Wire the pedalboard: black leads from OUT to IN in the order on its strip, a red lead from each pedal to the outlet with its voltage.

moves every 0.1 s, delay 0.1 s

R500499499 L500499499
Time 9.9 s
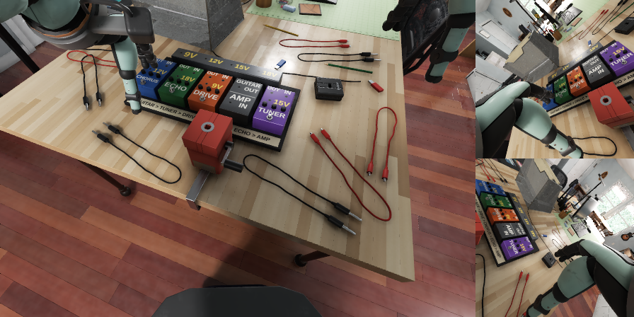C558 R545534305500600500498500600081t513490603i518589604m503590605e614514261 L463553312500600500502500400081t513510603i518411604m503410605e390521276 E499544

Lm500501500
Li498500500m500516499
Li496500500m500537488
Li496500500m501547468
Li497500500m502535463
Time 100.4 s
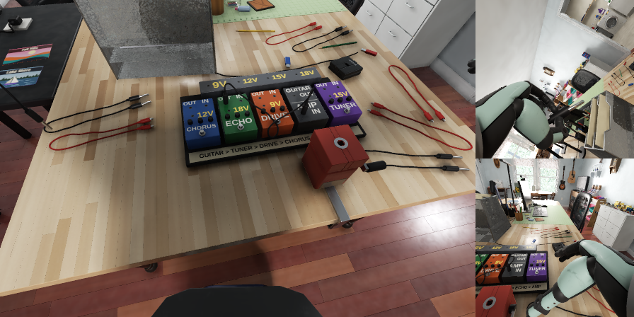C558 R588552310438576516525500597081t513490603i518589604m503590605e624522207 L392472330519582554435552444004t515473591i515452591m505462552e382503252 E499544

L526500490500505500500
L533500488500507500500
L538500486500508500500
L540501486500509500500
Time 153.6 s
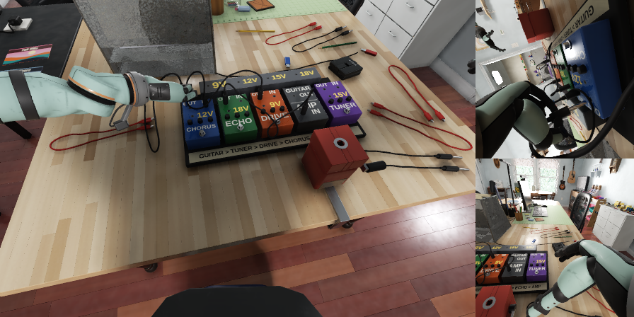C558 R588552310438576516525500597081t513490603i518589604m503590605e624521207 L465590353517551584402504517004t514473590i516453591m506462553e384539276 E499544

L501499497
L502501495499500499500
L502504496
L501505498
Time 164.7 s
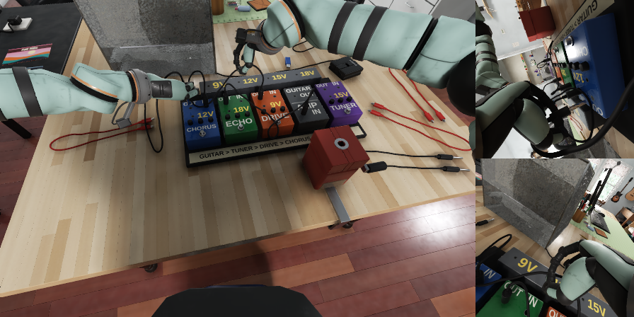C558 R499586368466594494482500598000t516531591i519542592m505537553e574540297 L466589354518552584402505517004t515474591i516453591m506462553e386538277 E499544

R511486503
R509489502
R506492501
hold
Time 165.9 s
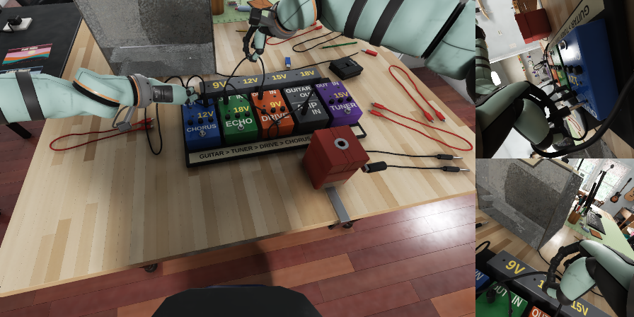C558 R504580370466594494482500598000t516531591i519542592m505538553e577538297 L466592353516551584402502517004t515474591i516453591m506462553e386539277 E499544

L503502500
L501503498
L499503497
L499502497
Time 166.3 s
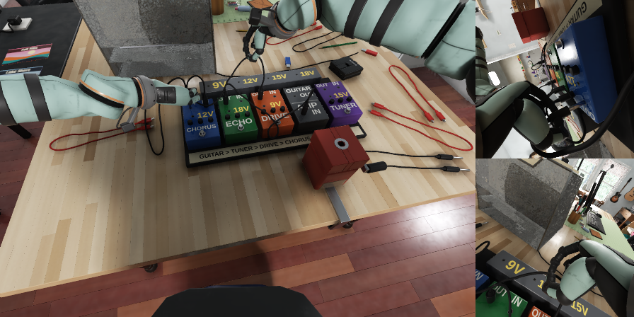C558 R504580370466594494482500598000t516531591i519542592m505538553e577538296 L467594354516552584402502517004t515474591i516453591m506462553e386541277 E499544

hold
hold
hold
hold
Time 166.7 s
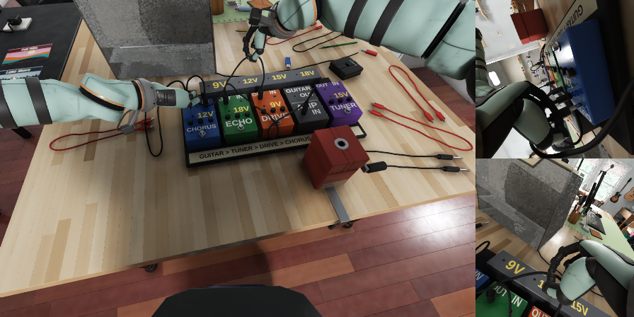C558 R504580370466594494482500598000t516531591i519542592m505538553e577538296 L467595353516552584402502517004t515474591i516453591m506462553e386542277 E499544

hold
L501498498
hold
hold
L501502499t501489496i502512492
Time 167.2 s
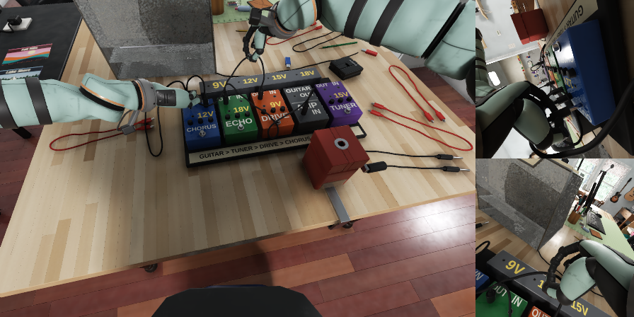C558 R504580370466594494482500598000t516531591i519542592m505538553e577538296 L467595353516552584402502517004t515474591i516453591m506462553e386541277 E499544

L501507499t502484492i504516488
L500509499t502483492
L500509499t503480490i504518485
L500509499t504478488i505520483
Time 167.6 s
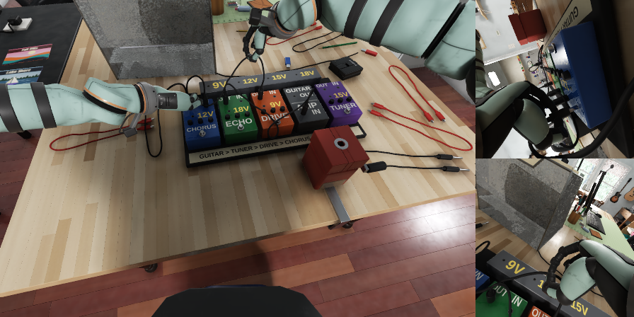C558 R504580370466594494482500598000t516531591i519542592m505538553e576538297 L467597353516551584402502517004t514473590i515453591m506462553e386544278 E499544

L500510499t505476486i506522481
L500510500t506475484i506523479
L499509500
L499507500
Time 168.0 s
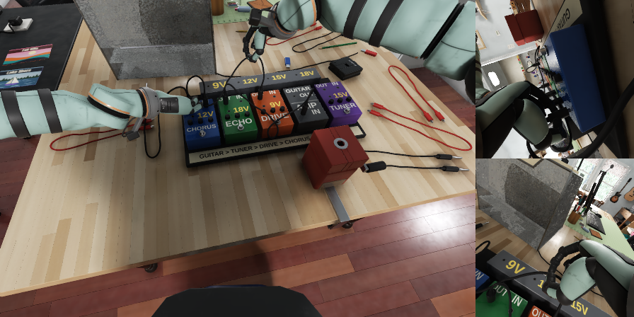C557 R504580370466594494482500598000t516531591i519542592m505538553e576538297 L467600354516551584402502517003t513473590i515452591m506462553e386547278 E499544

L499506500
hold
Lt506475482i506523481
hold
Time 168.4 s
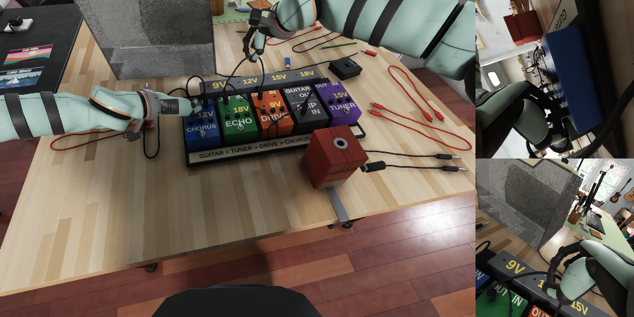C557 R504580371466594494482500598000t516531591i519542592m505538553e576538297 L467601354516551584402503518003t513472590i515452591m506462553e386548279 E499544

hold
L500504500
L501502499
L501500499
L501498499
L501497499
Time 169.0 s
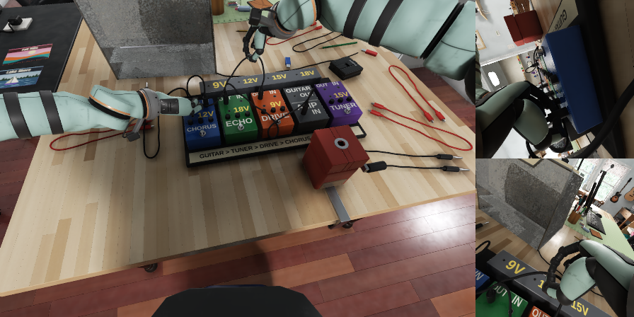C558 R504580370466594494482500598000t516531591i519542592m505538553e577538297 L467601353516552584402503518002t513472590i515452592m506462553e387547278 E499544

L501496499
Lt505477484i506522482
Lt504480487i505519485m500500499
L501497498t503483490i504517488
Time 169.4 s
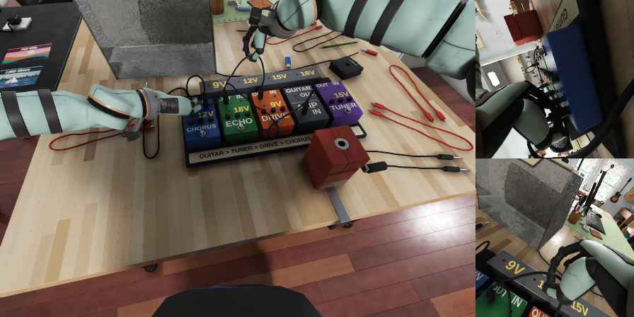C558 R504580370466594494482500598000t516531591i519542592m505538553e577537296 L467600353516552584402502517002t514472590i515452592m506462552e386547277 E499544

Lt503481488i504519486
Lt502484490i503516489
Lt501494497i501506497
Lt500501500i499500500
Lt500501500i499499500
Lt500501500i500498500
Lt500502499i500498499
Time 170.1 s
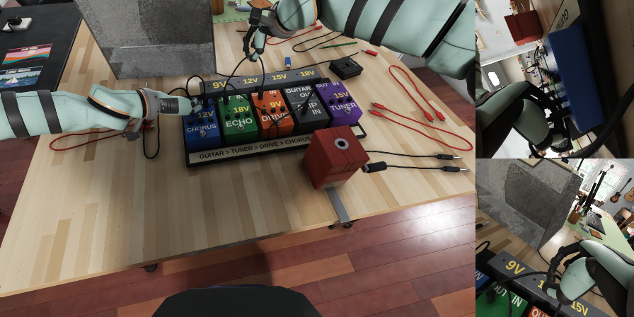C558 R504580370466594494482500598000t516531591i519542592m505538553e577537296 L467600353516551584402502517005t514474591i515451592m506462552e386547278 E499544

Lt499505499i499493499m500500502
Lt500508501i499491499m500501505
Lt500504500i499494500m500502506
Lt501500500m500501506
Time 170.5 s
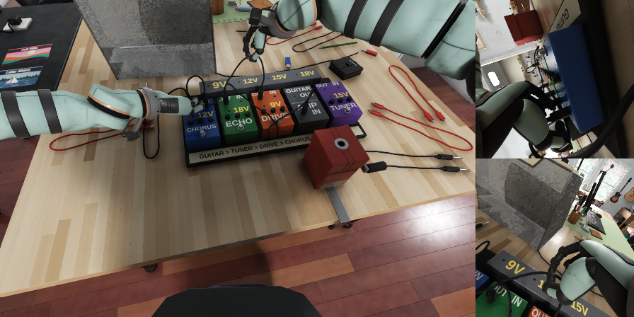C558 R504580370466594494482500598000t516531591i519542592m505538553e577538296 L467600353516552584402502517015t514480591i514443591m506463555e386547278 E499544

L500498498m500500505
L500496496m500500504
L500493494t500499500
L499488492
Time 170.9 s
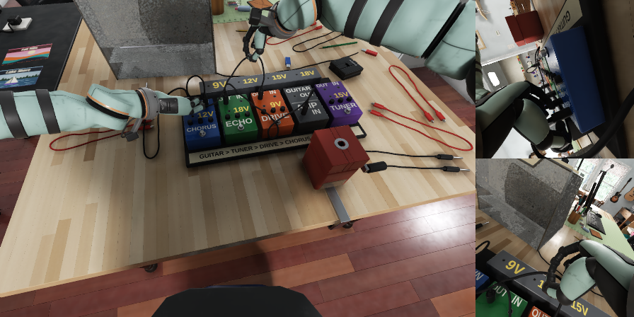C558 R504580370466594494482500598000t516531591i519542592m505538553e577538296 L467599352516552584402502517014t514479590i514442592m506464561e386546277 E499544

L499482490
L499474490
L499467492
L499464492
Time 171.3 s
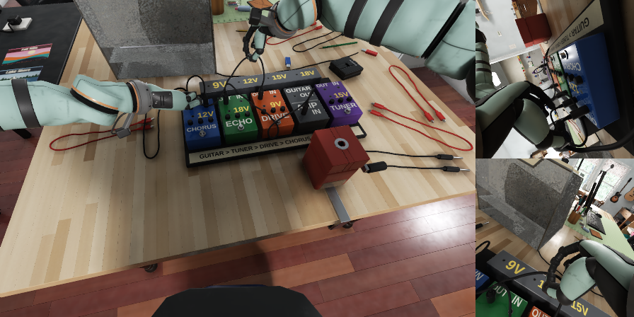C558 R504580370466594494482500598000t516531591i519542592m505538553e577538296 L466591349516551584402502517013t514479590i514442592m506464562e384540275 E499544

L499464489
L498468483
L497474478
L497482481
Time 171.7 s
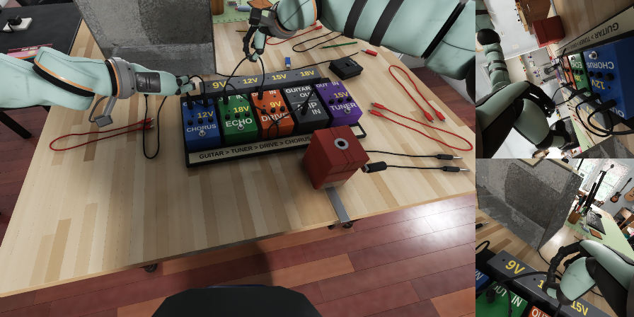C558 R504580370466594494482500598000t516531591i519542592m505538553e577538297 L465575342516551584402502517013t514479590i514442592m506464562e382524268 E499544

L498489487
L500494493
hold
hold
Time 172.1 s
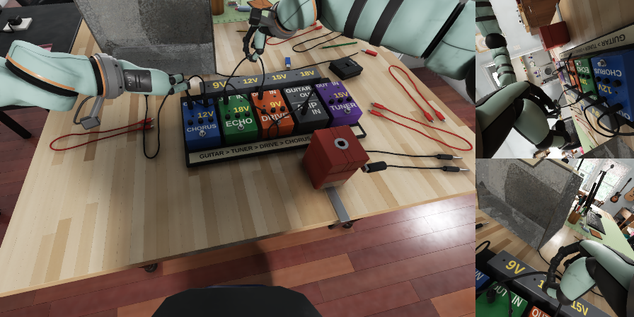C558 R504580370466594494482500598000t516531591i519542592m505538553e577538297 L464572338516551584402502517013t514479590i514442592m506464562e381521265 E499544

hold
R500499498 L496496498502502500500
R499500498t499502498i498498498m500500502 L491492496505504499500
R497501498t498494500i497508499m500499506 L483486494509507499500
R496502498t498488500i496517500 L475480493512510498500
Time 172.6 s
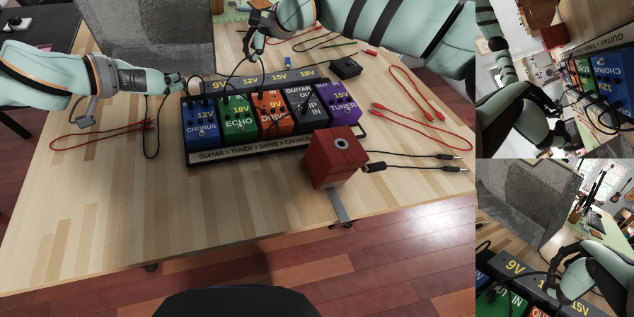C558 R504581370466594494482500598000t515531591i518543592m505537554e576538297 L461570338520547586402502522013t514479590i514442592m506464562e377523260 E499544

R496503497t498487500i497518500m500500505 L466475491514513498500
R497502498t499492500i497511500m500500505 L459473490516514498500
Ri499504500 L456472489514513498500
R501496499 L455473489511511499500
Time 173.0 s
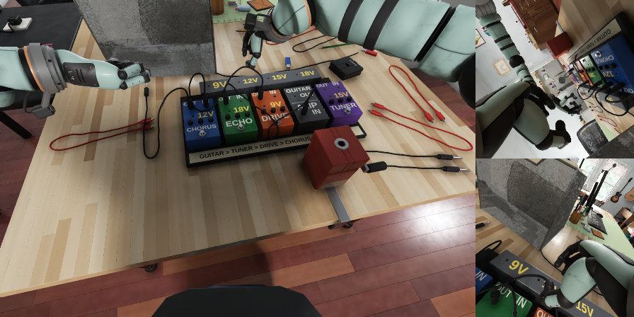C558 R502582370466594494482500598017t514519591i514560591m505537560e575539297 L449561335536530588407499538013t514479590i514442592m506464562e370525248 E499544

R504487499 L455475488507508500500
R506479499 L454477488503505501500
R507474496 L454479488499502502500
R508472492 L454483488495499503500
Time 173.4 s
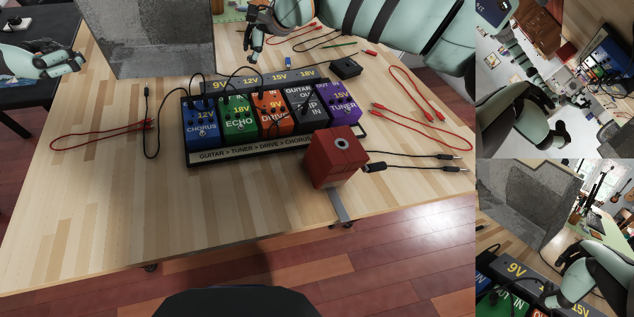C558 R503578370466594494482500598018t513518591i514561592m505537562e576536297 L428550330547520586413494549013t514479590i514442592m506464562e367525235 E499544

R508474482 L455486488490496504500
R507476471 L455488489485493505500
R507478466 L458491489482490505500
R507480465 L462494490480488505500
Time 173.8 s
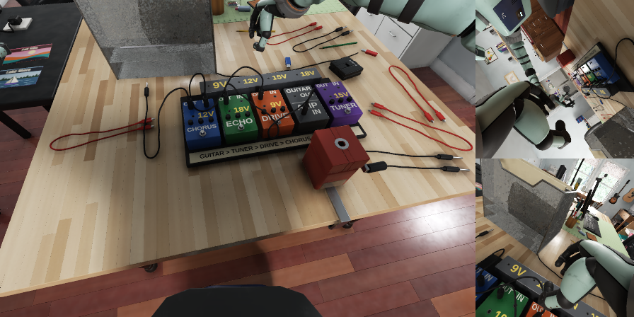C558 R507566361466594495483499598018t513518591i514561592m505537562e585528292 L405545324539538584410496544013t514479590i514442592m506464562e366524225 E499544

R505485472 L468496493481489505500
R503490481 L475498495484490504500
R502495491 L484499497489493503500
L492498498493496502500
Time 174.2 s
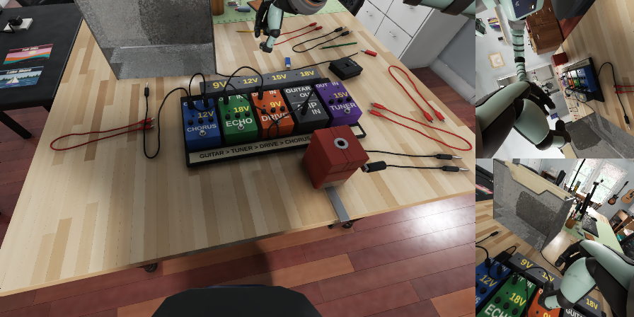C557 R508561351466594495483499598018t513518591i514561592m505537562e589524289 L392545321525559577405500531013t514479590i514442592m506464562e366523225 E499544

hold
L501498499
hold
hold
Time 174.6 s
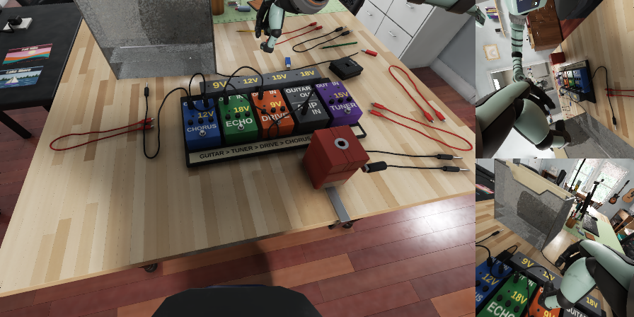C558 R508560351466594494482500598018t513518591i514561592m505537562e590524289 L389545321521564574404500527013t514479590i514442592m506464562e366523225 E499544

hold
hold
L502498499
hold
L502498499
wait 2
R500503499500502499500t501503500i500497500
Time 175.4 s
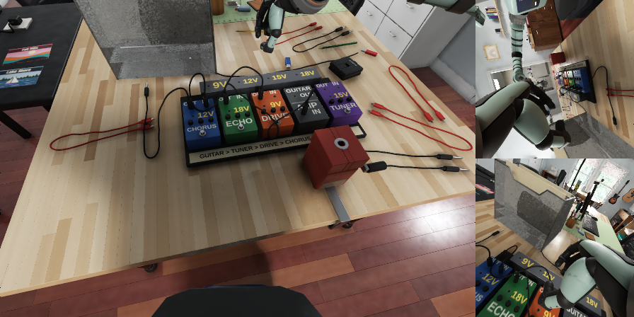C558 R508560351466594494482500598018t513518591i514561592m505537562e590524289 L390545321521564574404500527013t514479590i514442592m506464562e366523225 E499544

R499509499500505497500t500502499i500498499
R498518501500509495500t501504499i501496499m500500498
R497525502500513493500t500502500i500499500m499500500
R496528502500515492500t500501500i500498500m500500499
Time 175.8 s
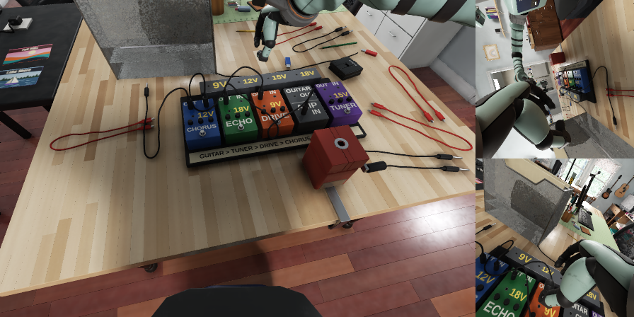C558 R507567352471596497493501600013t514521590i514557591m505537562e587524290 L390545321521564574404500527013t514479590i514442592m506464562e366523225 E499544

R495530502500515491500i500499501m500500501
R495531502500515491500i500499500
R496530502500515492500t500503499i500496499m500500499
R497529501500512493500t500501500i500499500m500500501
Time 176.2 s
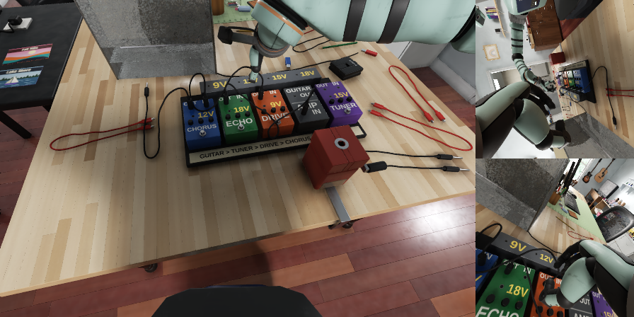C558 R505581353484599501516501599012t514522590i514556591m505536562e577525294 L390545321521564574404500527013t514479590i514442592m506464562e366523225 E499544

R498528501500509495500m500500501
R499528500i500502501m500500501
R500526499500501499500i500501500
R501522499
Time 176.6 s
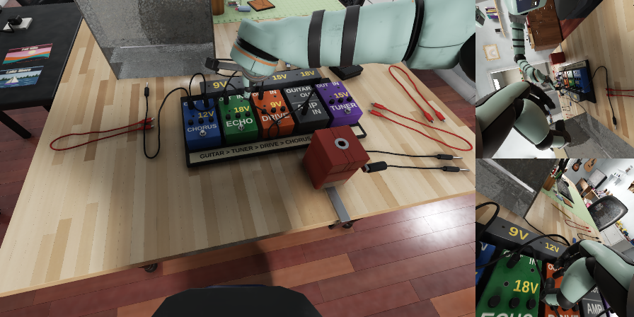C558 R504596354491600502527500596011t514523590i515556592m505536562e568531298 L390545321521564574404500527013t514479590i514442592m506464562e367523225 E499544

R500518499
R500512499
R501505499
hold
